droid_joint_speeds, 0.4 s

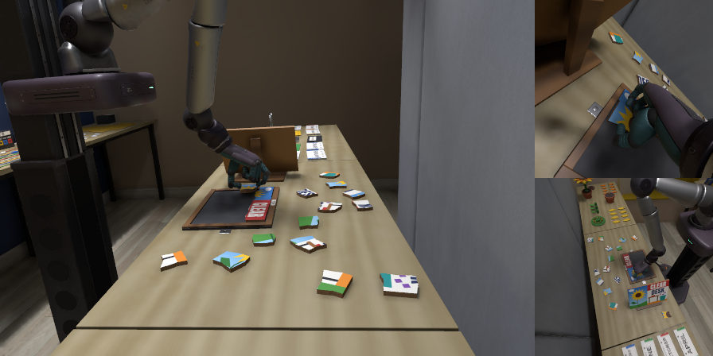R joints 12 75 18 125 5 -55 -27, 401 74 18, 0 0 -100, 99 16 0, 24, tips 16 20 107, 16 73 108, 6 45 63, -10 42 56, -22 42 51. Torso joints 797. Base. Camera 580 -870 319, -13 95 -27, 99 11 -7

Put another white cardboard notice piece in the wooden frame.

[-0.02, 0.01, 0.00, -0.04, 0.02, 0.03, 0.00, 0.91, 0.000, -0.004, 0.000, 0.000, 0.006, 0.002, 0.000, 0.000, 0.000, 0.000, 0.000, 0.000, 0.000, 0.000, 0.000, 0.000, 0.000, 0.000, 0.000]
